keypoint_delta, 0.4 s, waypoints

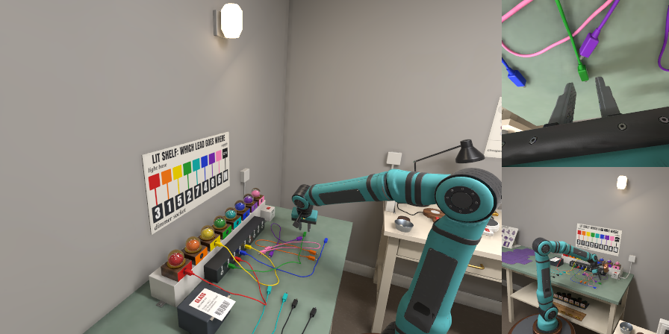R 263 636 1100, 15 90 41, -94 0 35, 30. Camera 681, 0 29 96, 100 -1 0

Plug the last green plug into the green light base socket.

R503529505499500498499499499
